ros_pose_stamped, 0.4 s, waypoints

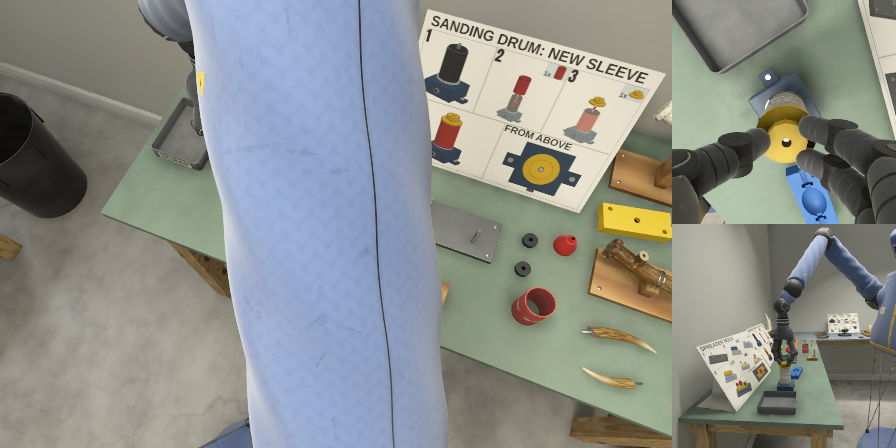R 763 151 144, -1 0 -100, 72 -69 0, 22, tips 0 -23 175, 15 21 177, -15 22 177. Base. Camera 285 -169 901, 38 10 -92, 21 -98 -2
pose: {position: {x: 0.7634, y: 0.1506, z: 0.1443}, orientation: {x: -0.920, y: -0.392, z: 0.002, w: 0.001}}
gripper: {position: 0.0221}
thumb: {thumb_x: 0.0000, thumb_y: -0.0231, thumb_z: 0.1754}
index: {index_x: 0.0152, index_y: 0.0212, index_z: 0.1770}
middle: {middle_x: -0.0152, middle_y: 0.0217, middle_z: 0.1774}
base: {forward: 0.0000, left: 0.0000, turn_left: 0.000}

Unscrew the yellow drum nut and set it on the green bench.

pose: {position: {x: 0.7629, y: 0.1489, z: 0.1432}, orientation: {x: -0.790, y: -0.613, z: 0.002, w: 0.001}}
gripper: {position: 0.0282}
thumb: {thumb_x: 0.0000, thumb_y: -0.0269, thumb_z: 0.1756}
index: {index_x: 0.0152, index_y: 0.0234, index_z: 0.1771}
middle: {middle_x: -0.0152, middle_y: 0.0257, middle_z: 0.1776}
base: {forward: -0.0005, left: 0.0003, turn_left: 0.000}
